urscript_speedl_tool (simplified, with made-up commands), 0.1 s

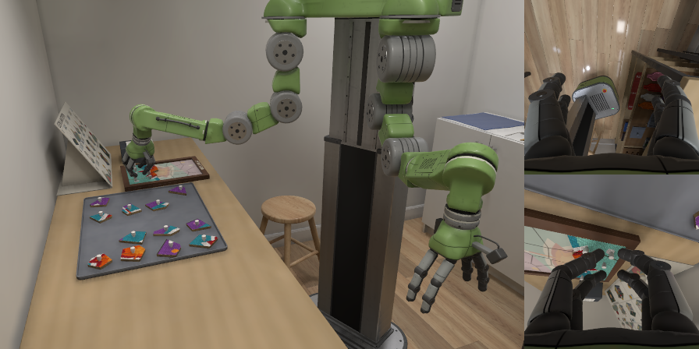R -464 523 1397, -30 87 40, -78 2 -63, 18, tips 18 -17 147, 18 17 147, -18 16 147, -18 -16 146. L 355 504 654, 0 100 0, -91 0 -41, 126, tips 18 74 147, 18 -74 147, -18 -74 147, -18 74 147. Base. Camera 601, 0 37 93, 100 1 0

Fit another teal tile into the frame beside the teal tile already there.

right: speedl(in_tool([0.080, 0.204, -0.050, -0.59, -0.06, -1.00]), a=5)
right: rq_move(218)
right: set_thumb([0.000, 0.000, 0.000])
right: set_index([0.000, 0.000, 0.000])
right: set_middle([0.000, 0.000, 0.000])
right: set_ring([0.000, 0.000, 0.000])
left: speedl(in_tool([0.000, 0.000, 0.000, 0.00, 0.00, 0.00]), a=5)
left: rq_move(0)
left: set_thumb([0.000, 0.000, 0.000])
left: set_index([0.000, 0.000, 0.000])
left: set_middle([0.000, 0.000, 0.000])
left: set_ring([0.000, 0.000, 0.000])
set_base([0.000, 0.000, 0.00])
